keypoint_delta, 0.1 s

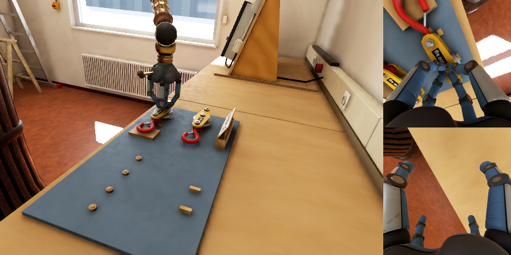R -423 163 -3, 1 100 -1, 2 -1 -100, 195, tips 0 -110 179, 109 0 179, 0 109 179, -109 0 179. L -87 386 920, 0 100 0, -100 0 5, 14, tips 0 18 179, 18 0 179, -1 -15 179, -17 -1 178. Base. Camera 1416, 4 47 88, 100 -8 0

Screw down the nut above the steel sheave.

R500500500i500500500m500500500 L500499499513500500485500501t500498499i497501499m501503498r503501498 B500500500
